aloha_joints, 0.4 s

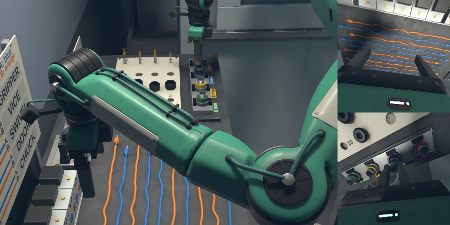R joints 23 74 -61 115 59 -64 58, 384 -417 972, 0 0 -100, -25 -97 0, 21. L joints 49 41 -49 92 61 -101 37, 619 295 1117, 0 0 -100, 0 -100 0, 110. Torso joints 900. Base. Camera 456 890 1676, 2 -81 -59, -100 -1 -2
[0.861, 0.722, -0.861, 1.608, 1.058, -1.757, 0.649, 1.00, 0.407, 1.299, -1.070, 2.005, 1.021, -1.125, 1.009, 0.19, 0.900, 0.000, 0.000, 0.000]

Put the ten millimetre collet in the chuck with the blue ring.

[0.861, 0.723, -0.861, 1.609, 1.058, -1.757, 0.649, 1.00, 0.398, 1.296, -1.074, 2.004, 1.010, -1.117, 1.015, 0.09, 0.900, 0.000, 0.000, 0.000]
